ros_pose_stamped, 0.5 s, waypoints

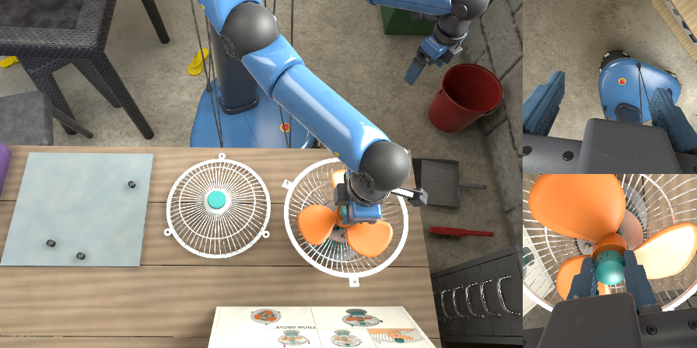R 680 -20 178, 0 0 -100, -93 36 0, 31. L 388 360 101, 0 0 -100, 23 -97 0, 94. Base. Camera 826 -278 918, -35 15 -92, 36 93 2
right_pose: {position: {x: 0.6803, y: -0.0204, z: 0.1777}, orientation: {x: 0.565, y: -0.825, z: -0.001, w: 0.000}}
right_gripper: {position: 0.0308}
left_pose: {position: {x: 0.3882, y: 0.3603, z: 0.1014}, orientation: {x: 0.993, y: 0.118, z: 0.000, w: 0.000}}
left_gripper: {position: 0.0940}
base: {forward: 0.0000, left: 0.0000, turn_left: 0.000}

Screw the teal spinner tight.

right_pose: {position: {x: 0.6796, y: -0.0220, z: 0.1774}, orientation: {x: 0.277, y: -0.961, z: 0.000, w: 0.000}}
right_gripper: {position: 0.0000}
left_pose: {position: {x: 0.3878, y: 0.3598, z: 0.1019}, orientation: {x: 0.993, y: 0.115, z: 0.003, w: -0.001}}
base: {forward: -0.0001, left: -0.0004, turn_left: 0.000}
